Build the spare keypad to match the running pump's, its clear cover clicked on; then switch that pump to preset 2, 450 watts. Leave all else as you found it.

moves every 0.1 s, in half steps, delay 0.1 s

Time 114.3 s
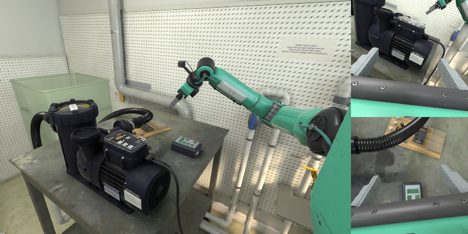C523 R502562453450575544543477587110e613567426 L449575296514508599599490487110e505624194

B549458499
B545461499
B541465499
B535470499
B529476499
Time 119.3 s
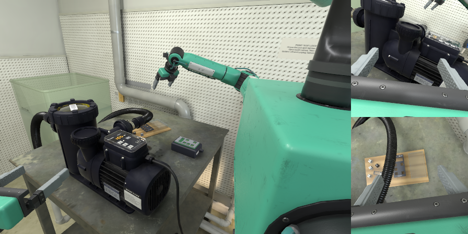C523 R484562502465581546578498563100e592541467 L426575333514508599599490487110e479624233

R505612497
R504610495498502501500
R504610495
R502610496498502501500
R503610498498504501500
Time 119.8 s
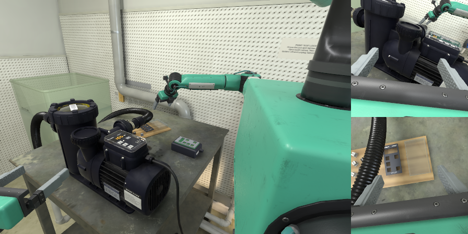C523 R484593502465582546579499561100e596542466 L426575333514508599599490487110e479624233

R503604498
R502596496500502500500
R502582496500502500500
R504568495
R503550498
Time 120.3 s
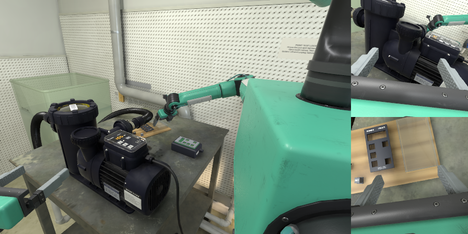C523 R484619502466582547581500559100e591545467 L426575333514508599599490487110e479624233

R503534498
hold
hold
R501496497
hold
hold
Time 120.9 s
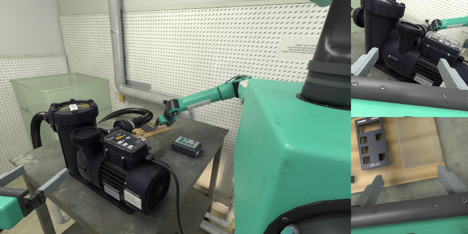C523 R484625502466582547581500559100e589547467 L426575333514508599599490487110e479624233

hold
R502496499
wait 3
R506504501
R508512504498500501500
R507518503
R503518501
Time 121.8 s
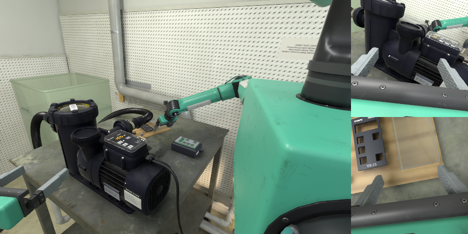C523 R485627503466582546581501559100e589547467 L426575333514508599599490487110e479624233

R499514498
R499508498
R502506499
hold
hold
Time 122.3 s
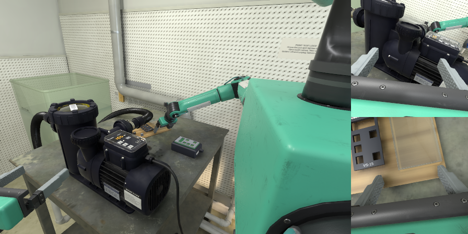C523 R484629503466582546581501559100e588548468 L426575332514508599599490487110e479624233

R502508499
R502514499
R510518500
R527520501
R551520504
R574522505
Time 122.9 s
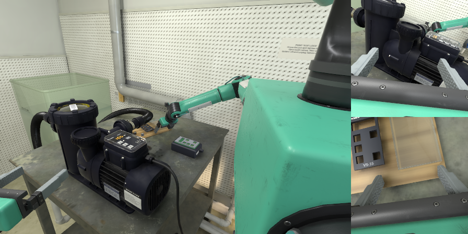C523 R486629503464581547580501559100e589547467 L426575332514508599599490487110e479624233

R588522508
R593524509
R596524510
R596524510
R599524510
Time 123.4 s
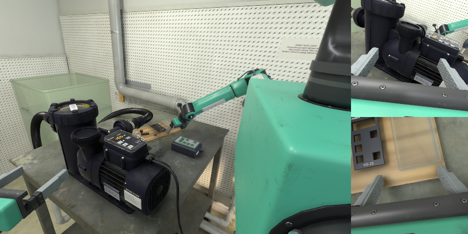C523 R507630505464580547580501560100e603538464 L426575332514508599599490487110e479624233

R598524508
R599524510
R598522508
R599522510
R596522510
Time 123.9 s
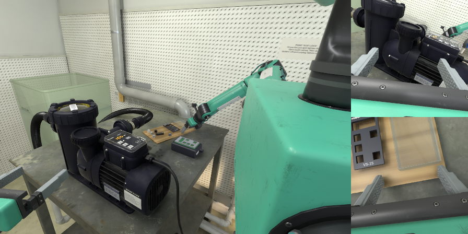C523 R529630507464580547580501560100e615527457 L426575332514508599599490487110e479624233

R592522507
R585522507
R572522506
R559522505
R544522504
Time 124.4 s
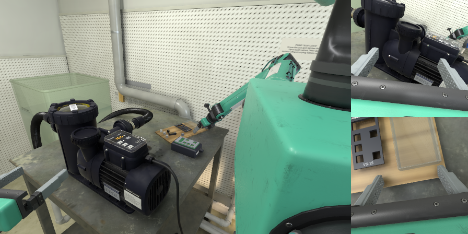C523 R548630508464581547580501560100e624520451 L426575332514508599599490487110e479624233

hold
hold
R511522502
hold
R511510502
R508486502
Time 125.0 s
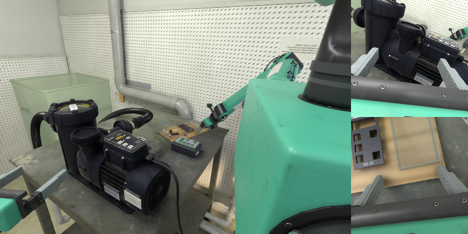C523 R551630508464581547580501560100e626519450 L426575332514508599599490487110e479624233

R493456493496504498500
R467428476499506498500
R446426460501508497500
R426444449499510498500e486496507
R415472447499512498500e478522525
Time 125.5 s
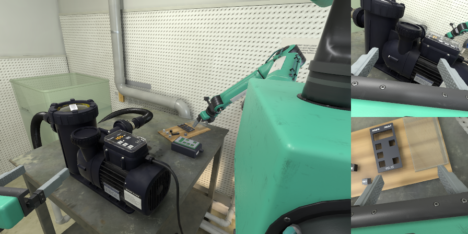C523 R544617503468582547583500556100e625511447 L426575332514508599599490487110e479624233

R415500447499512498500
R425518454499510498500
R442530462500508500500
R462536473
R484538484500502500500
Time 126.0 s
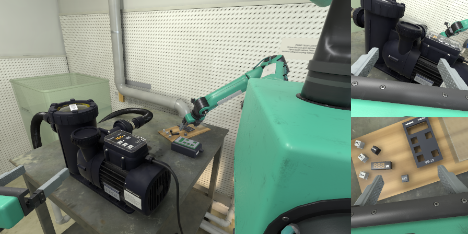C523 R524620492474583549588500547100e617521456 L426575333514508599599490487110e479624233

R498528494
R503514498
R501502497
hold
hold
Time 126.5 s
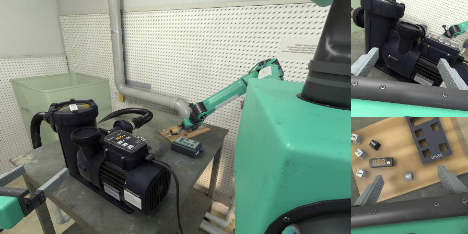C523 R523625491474583549588500547100e613525458 L426575333514508599599490487110e479624233

R498490497502498503460
R497484495503498505460
R497494495502500503460
R499508498503500501460
R498518501502500499475
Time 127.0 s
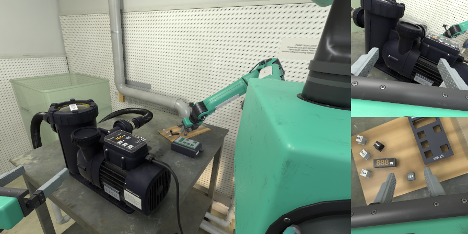C523 R522624490472582550588501548042e613525458 L426575333514508599599490487110e479624233

R499520503
R501514502
R502508499
R501502497
hold
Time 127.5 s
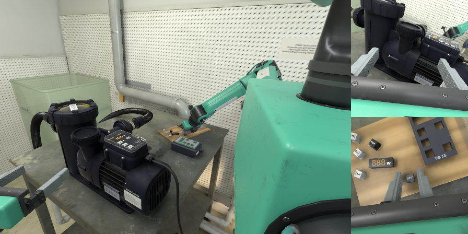C523 R522628491473582550588500548027e611527459 L426575333514508599599490487110e479624233

hold
R501498497500500500482
hold
hold
hold
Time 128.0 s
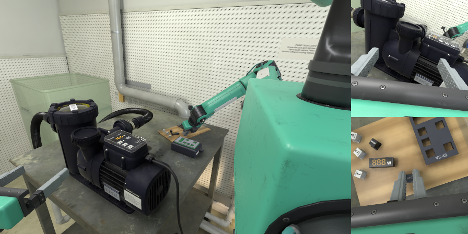C523 R521628491473582550588500548013e611528460 L426575333514508599599490487110e479624233

R502494499
R502474496500498500496
R502448492
R501424477500492500500
R501410463497484499500
R502408446497478499500
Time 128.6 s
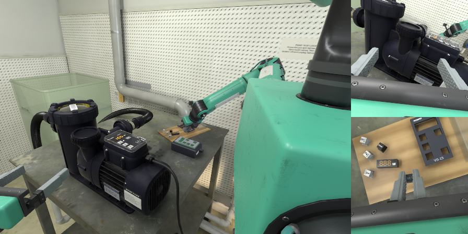C523 R521619489471582550587500550013e615523457 L426575333514508599599490487110e479624233

R500416432497472499500
R500442422500466500500
R501470417498462501500
R504494413498462501500
R504510413499466503500
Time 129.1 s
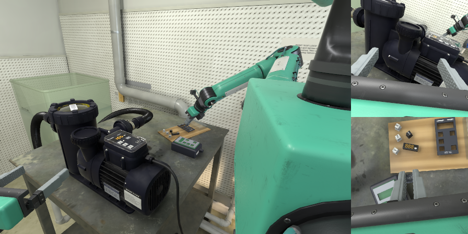C523 R522601471460583539570500572013e625510447 L426575333514508599599490487110e479624233

R503526423501472502500
R502534438501478502500
R501538463501488502500
R501536484
R502522496
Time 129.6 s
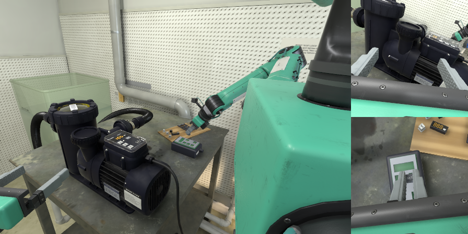C523 R522608454451582530552500586013e626512447 L426575333514508599599490487110e479624233

hold
hold
hold
R499504506
R496512512501500502500
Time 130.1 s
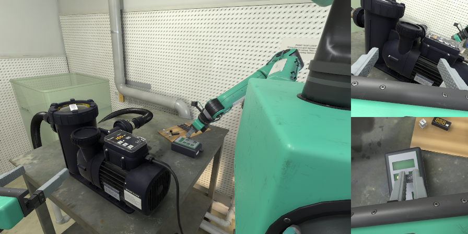C523 R522611454451582530552500586013e625514448 L426575333514508599599490487110e479624233

R497518509
R498518501
R501510497
hold
R503498498
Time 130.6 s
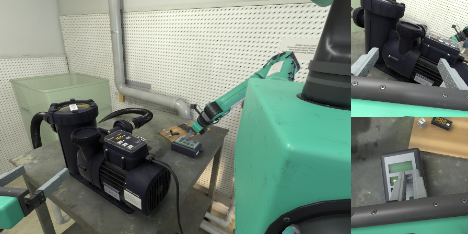C523 R521616456450581530552500586013e624517450 L426575333514508599599490487110e479624233

hold
R502498499501500502500
R502498499503500501500
R503500498503502501500
R502504496
R501506497
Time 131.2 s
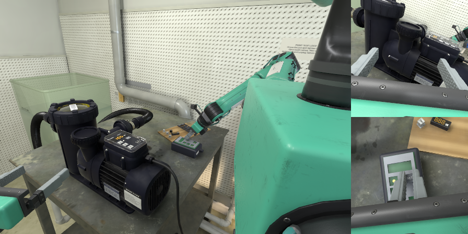C523 R521616456450581531552499585013e624518450 L426575333514508599599490487110e479624233

hold
hold
hold
R501500497500500500515
hold
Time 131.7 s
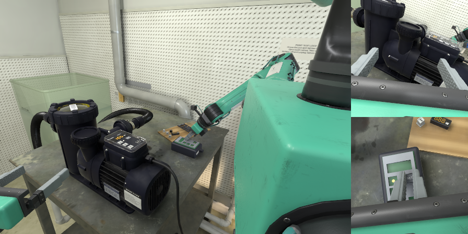C523 R521617456450581532553499585013e624519451 L426575333514508599599490487110e479624233

hold
R502498499
R502484499
R498462501502498499500
R487450516501492494500
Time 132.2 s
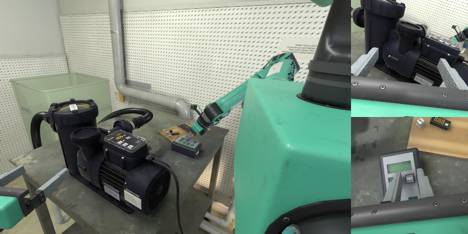C523 R521615457450581531552499585028e624518451 L426575333514508599599490487110e479624233

R468452541499484488500
R452462564497476485500
R443474576496472481500
R440486575496468481500
R440494572495466482500
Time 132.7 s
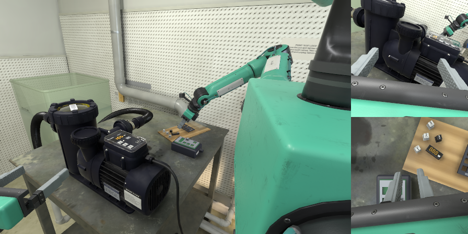C523 R510606471457588521535494594028e616511453 L426575333514508599599490487110e479624233

R443502573494466485500
R441512574493466486500
R444526570494470487500
R447540565495474489500
R456548556497478492500
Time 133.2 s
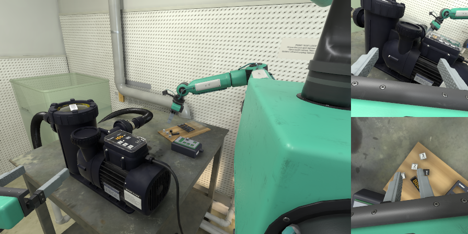C523 R494609491466594503505499600028e601531464 L426575333514508599599490487110e479624233

R466548543498482494500
R479544526501490497500
R492540510502496499500
R501528502
hold
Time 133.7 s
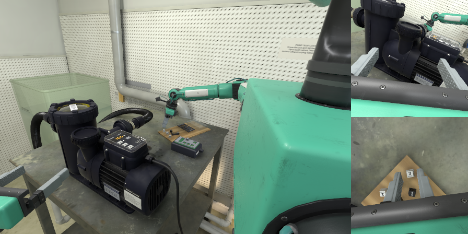C523 R487622500469595497494501600028e590551467 L426575333514508599599490487110e479624233

hold
hold
R502508496
R504518495503502501500
R504522495
R502520496
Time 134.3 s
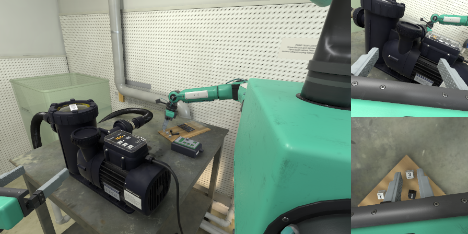C523 R487625500469595499495500600028e589552467 L426575333514508599599490487110e479624233

R501516497
R501508497
hold
R502498499
hold
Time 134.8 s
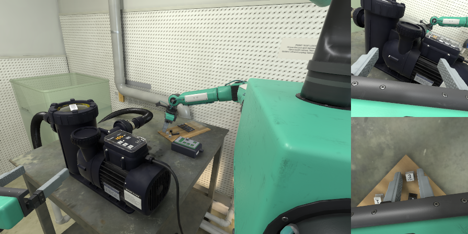C523 R487629500469595499495499600028e589553467 L426575333514508599599490487110e479624233

hold
R501496497500500500482
hold
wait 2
R502494496
R504474495500500500496
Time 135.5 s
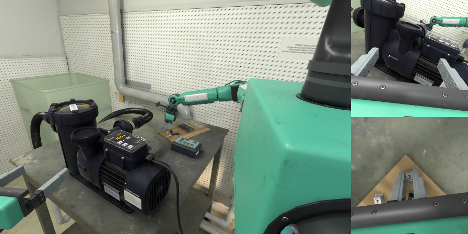C523 R487629500469595499495500600013e589553467 L426575333514508599599490487110e479624233

R508448490500502500500
R518428473500508500500
R532420454500512500500
R542418440499516498500
R548422431499520498500
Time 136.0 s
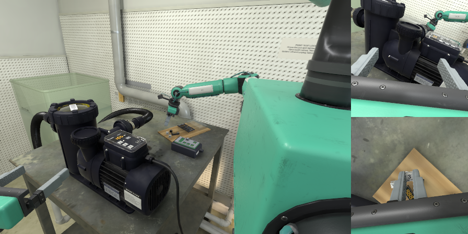C523 R492614493469595501502499600013e595542466 L426575333514508599599490486110e479624233

R554434422499524498500e551416475
R558448415497526499500e553418468
R562468409497528499500e547422466
R565486407499530498500e541428465
R566500404500530500500
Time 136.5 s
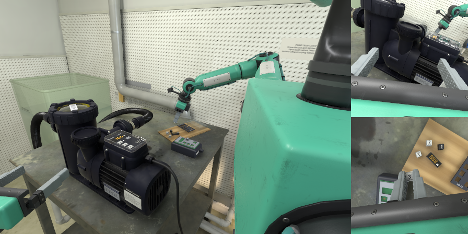C523 R507600472471595508525500597013e609519459 L426575333514508599599490487110e479624233

R566506404498528501500
R563514408498526501500
R559522416500522500500
R549528430500518500500
R538532445498514501500
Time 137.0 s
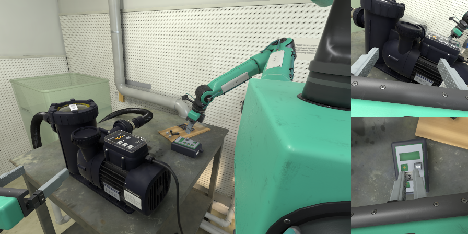C523 R523605449473595515547500588013e616504450 L426575333514508599599490487110e479624233

R522534465
R509534484
R502522496
hold
hold
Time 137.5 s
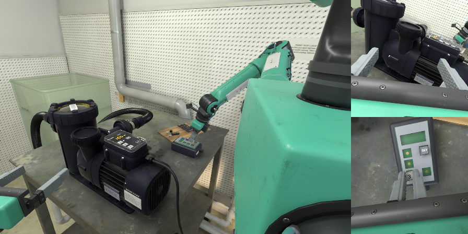C523 R526613443473595515551501586013e615507451 L426575333514508599599490487110e479624233

hold
hold
R502506499502502499500
R502514499504504499500
R503518498504502499500
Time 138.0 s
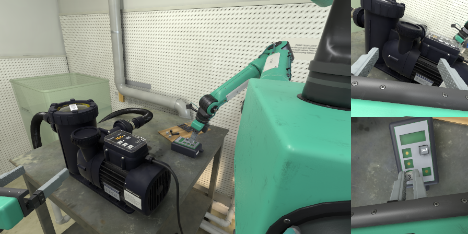C523 R526614443474595516552500585013e615507452 L426575333514508599599490487110e479624233

R502518496
hold
hold
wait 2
R502500499
hold
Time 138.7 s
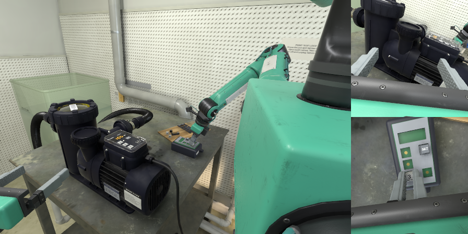C523 R527617443474595518552498585013e614510454 L426575333514508599599490487110e479624233

R501504497
R502506496
hold
hold
R501498497
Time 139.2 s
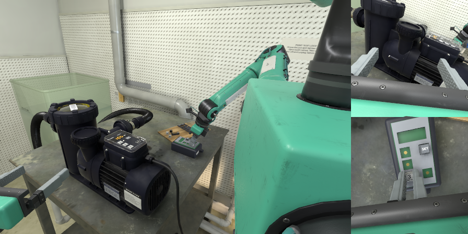C523 R527618443474595518552499585013e613511454 L426575333514508599599490487110e479624233

hold
R502498499500500500515
hold
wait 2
R501494497
R498474501500502500500
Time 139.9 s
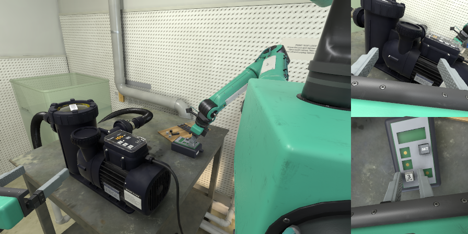C523 R527618443474595518552499585028e613511454 L426575333514508599599490487110e479624233

R494454509499508498500
R484450533501524497500
R471456561502540496500
R463468576501550497500
R462478579502554496500
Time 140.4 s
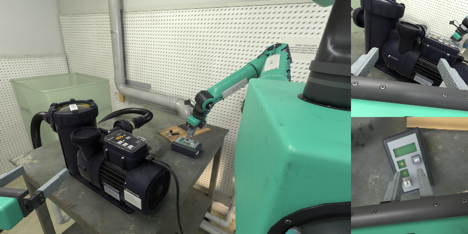C523 R523608450479595522566498575028e614510454 L426575332514508599599490487110e479624233

R464486578505556497500
R464490575506556498500
R465494572508556502500
R465500572511556502500
R464510578513554501500
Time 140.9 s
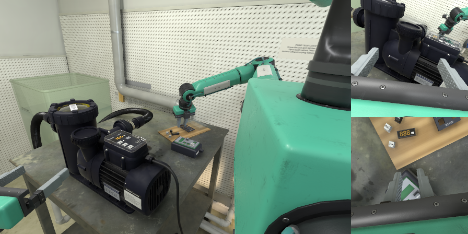C523 R513605472494595531594495533028e605526462 L426575333514508599599490487110e479624233

R461520582514552503500
R460532580515550504500
R463542576516546506500
R470546562515536504500
R478546546512526504500
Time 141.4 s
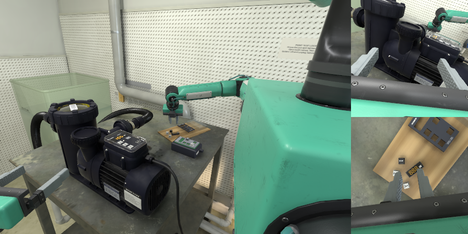C523 R502612493508591540599498485028e590549467 L426575333514508599599490487110e479624233

R486542526508514502500
R497534509
R500520500
hold
hold
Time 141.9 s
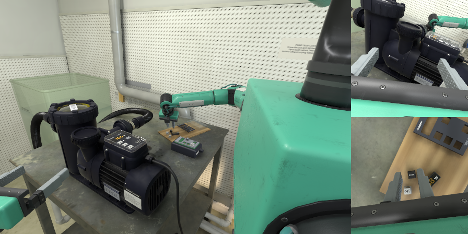C523 R499622500513589543596500472028e584559467 L426575333514508599599490487110e479624233

hold
R506508498
R509520499501500502500
R507524500
R504520502
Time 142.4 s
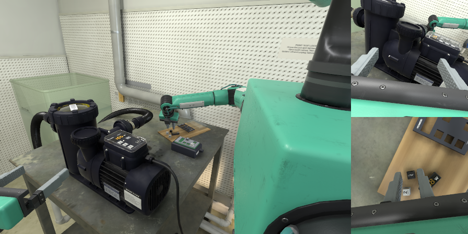C523 R500625500512589544596500473028e584559467 L426575333514508599599490487110e479624233

R503514501
R502508499
hold
hold
hold
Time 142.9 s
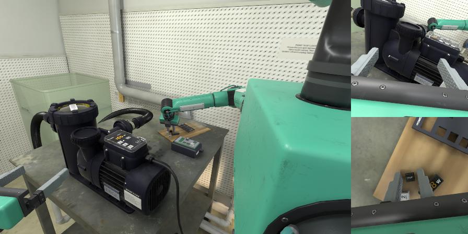C523 R500629501512589544596501473028e584560467 L426575333514508599599490487110e479624233

R502498499500500500482
hold
hold
hold
R502484496
R503464493500498500496
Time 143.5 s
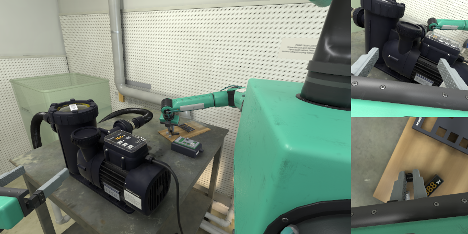C523 R500629501512589544596500473013e584560467 L426575333514508599599490487110e479624233

R507442486497492499500
R519428470494480499500
R528422456493470500500
R535422445490462500500
R539428440490456500500
